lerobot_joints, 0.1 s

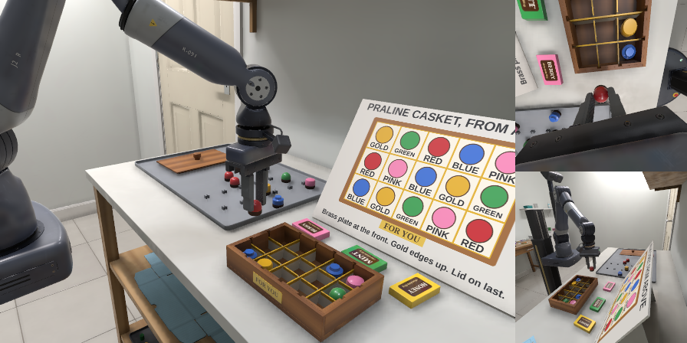R joints 35 40 81 0 58 48, 454 -280 94, 0 0 -100, -99 -11 0, 27. Torso joints 426. Base. Camera 9 -754 393, 65 68 -34, 72 -69 1
{"j1.pos": 35.4, "j2.pos": 40.0, "j3.pos": 81.4, "j4.pos": -0.1, "j5.pos": 58.5, "j6.pos": 48.4, "grip.pos": 24, "t1.pos": 425.6, "forward.pos": 0.0, "left.pos": 0.0, "turn_left.pos": 0.0}

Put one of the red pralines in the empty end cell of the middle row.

{"j1.pos": 40.8, "j2.pos": 41.5, "j3.pos": 78.4, "j4.pos": -0.6, "j5.pos": 59.9, "j6.pos": 43.5, "grip.pos": 21, "t1.pos": 425.6, "forward.pos": 0.1, "left.pos": 0.2, "turn_left.pos": 0.0}
